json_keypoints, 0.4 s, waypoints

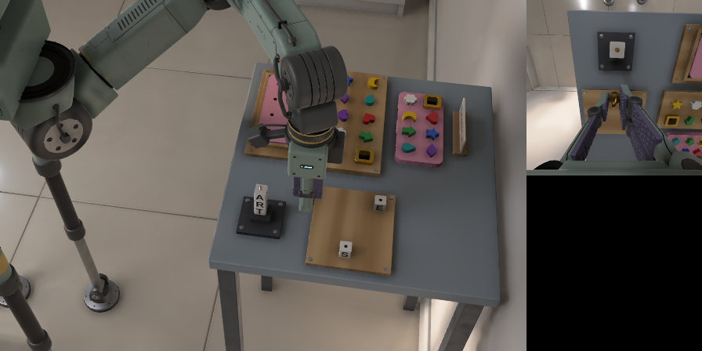R 659 -111 899, 1 0 -100, 3 100 0, 16. Camera 670 -766 1781, -7 61 -79, 99 11 -1
{"arm": {"points": [658.0, -110.7, 1019.3, 658.3, -129.1, 899.3, 659.4, -93.0, 899.2]}}

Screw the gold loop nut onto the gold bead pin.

{"arm": {"points": [628.3, -103.9, 1051.9, 638.7, -115.4, 931.9, 617.7, -93.2, 931.8]}}
